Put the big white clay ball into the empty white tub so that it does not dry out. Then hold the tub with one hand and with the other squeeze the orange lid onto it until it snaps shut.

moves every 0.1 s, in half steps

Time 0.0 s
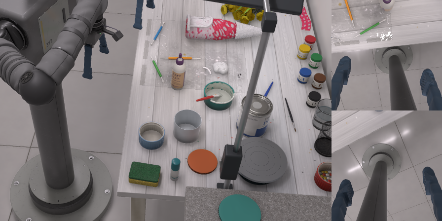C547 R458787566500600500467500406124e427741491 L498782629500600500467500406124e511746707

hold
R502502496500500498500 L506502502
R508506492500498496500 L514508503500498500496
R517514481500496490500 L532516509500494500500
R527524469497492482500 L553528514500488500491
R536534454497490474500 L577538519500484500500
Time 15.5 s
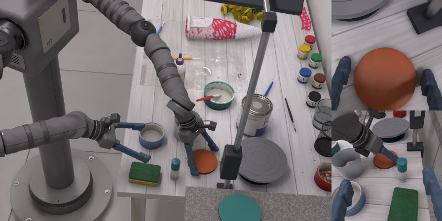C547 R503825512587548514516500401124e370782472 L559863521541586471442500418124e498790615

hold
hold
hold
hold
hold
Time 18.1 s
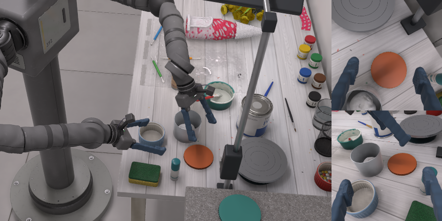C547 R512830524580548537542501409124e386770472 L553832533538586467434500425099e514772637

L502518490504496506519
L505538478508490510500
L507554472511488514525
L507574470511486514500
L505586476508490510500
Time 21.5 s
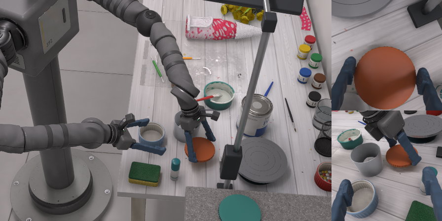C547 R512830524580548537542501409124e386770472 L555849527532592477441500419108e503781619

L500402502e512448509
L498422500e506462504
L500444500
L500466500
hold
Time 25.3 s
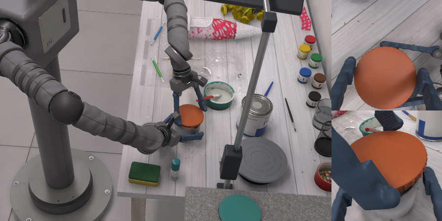C547 R543854558557547568576500436124e443769499 L544838555524592469421500439108e519772658

hold
hold
R500500500500500500485
hold
hold
hold
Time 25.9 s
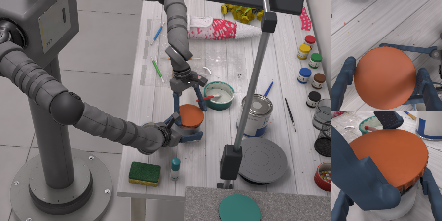C547 R543855558557547568576500435109e443770499 L544838555524592469421500439108e519772658

R500500500500500500490
hold
hold
hold
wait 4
L498506502
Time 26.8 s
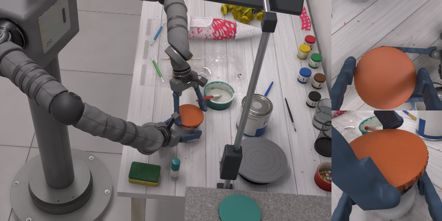C547 R543855558557547568576500435101e443770499 L544838555524592469421500439108e519772658

L496512502
L496518502
L498520502
L498520502
L500520500
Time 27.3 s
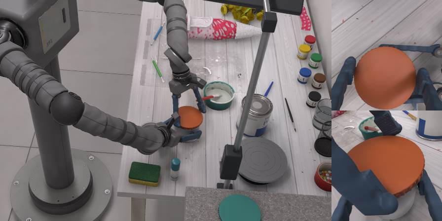C547 R543855558557547568576500435101e443770499 L544841555524592469421500439108e519774658

L500520500
L500520500
L500522500
L500522500
L500528502
L500534502
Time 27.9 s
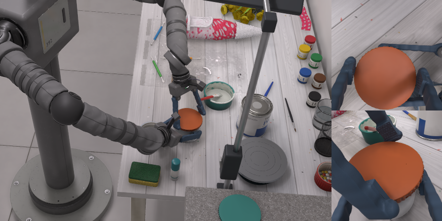C547 R543855558557547568576500435101e443770499 L544843555524592469421500439108e519776658

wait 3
L500524502
L500516502
L500506502
L500498502
hold
R500500498
L500498500
hold
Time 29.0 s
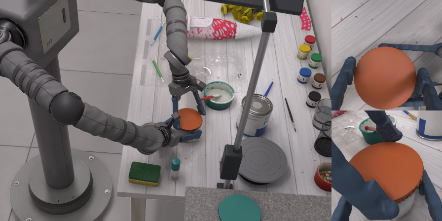C547 R543855558557547568576500436101e443770499 L544843555524592469421500439108e519776658

R500500498
R500500498500500500521 L500498500500500500512
hold
hold
L500498502
hold
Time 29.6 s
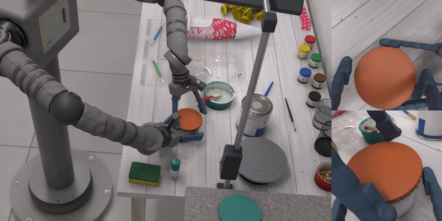C547 R543855558557547568576500436122e443770499 L544843555524592469421500439120e519775658

hold
L500498500
R496494494 L500490500
R487486487 L498476500
R477468471 L494452506
R464452459 L487430517
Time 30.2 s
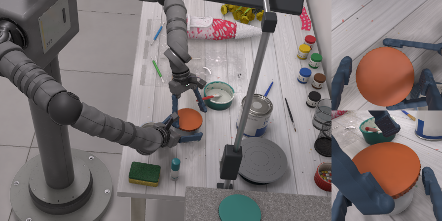C547 R541853556557547568576500435122e441768497 L543840555524592469421500439120e520773659

R458428452 L473410533e506450538
R454410448 L460404550e504446552
R460406452 L456408556e502448556
R464414459 L460420552e500452550
R475436471 L470440539e500464536
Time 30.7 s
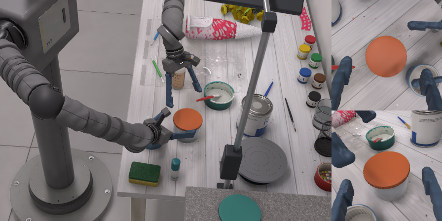C547 R532835546557547567576500435122e431753490 L536821565524592469421500439120e520763669

R483456481 L479460527
R492476490 L489478514
hold
hold
hold
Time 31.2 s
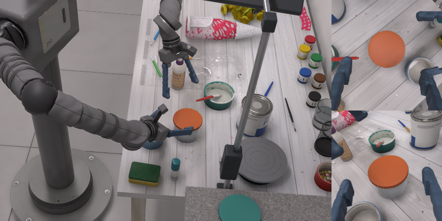C547 R530829543557547568576500436122e427748489 L533816568524592469421500439120e520759672

hold
hold
hold
hold
hold
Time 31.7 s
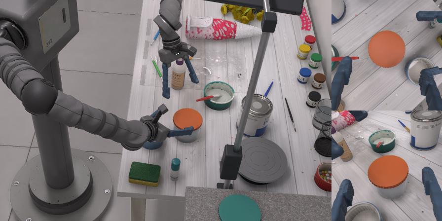C547 R530830543557547568576500436122e427748489 L534816568524592469421500439120e520759672

hold
hold
hold
hold
hold
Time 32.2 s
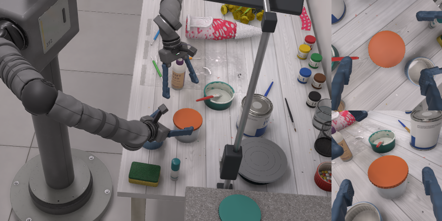C547 R530830543557547568576500436122e427748489 L534816568524592469421500439120e520759672

done
